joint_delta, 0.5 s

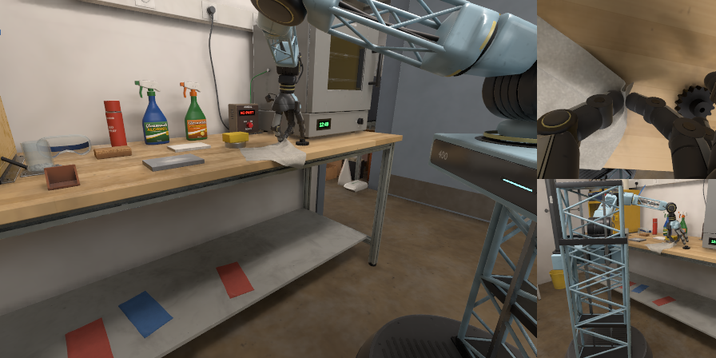R joints -1 68 -80 99 74 67 32, 555 -537 898, 7 -18 -98, -60 -79 10, 0, tips 0 -15 175, 30 94 176, 0 8 176, -30 95 177. Torso joints 436. Camera 494 541 1053, 11 -95 -30, -99 -11 0

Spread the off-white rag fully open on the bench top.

R496489490553479512458500t500509496i500501500m500490496r500500500 T501
